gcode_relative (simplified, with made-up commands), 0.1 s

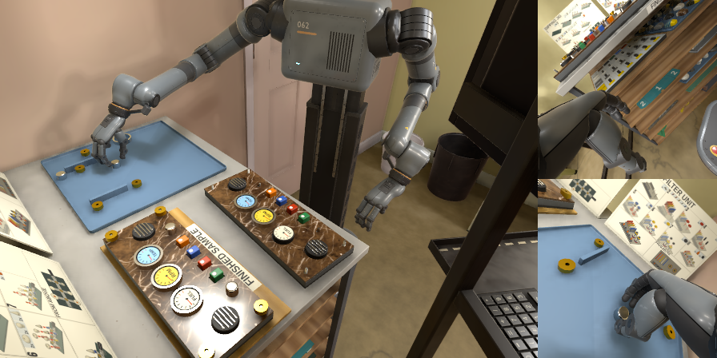R 513 -521 916, 0 -1 -100, 97 -25 0, 33, tips 17 22 124, 26 72 125, 6 71 125, -13 40 67. L 252 251 783, 0 0 -100, -87 50 0, 80, tips 17 2 123, 28 -94 124, 6 -95 125, -17 -96 121. Base. Camera 1131 313 1533, -72 -35 -60, -44 90 1

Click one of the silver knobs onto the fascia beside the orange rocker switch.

T1 G91 G1 X0.2 Y0.0 Z-4.2 A0.0 B0.0 C0.0 S25.3
T1 M100 (thumb) 0.0 2.0 0.0
T1 M100 (index) -0.3 -2.6 0.0
T1 M100 (middle) 0.0 -3.2 0.0
T2 G91 G1 X0.0 Y0.0 Z0.0 A0.0 B0.0 C0.0 S80.2
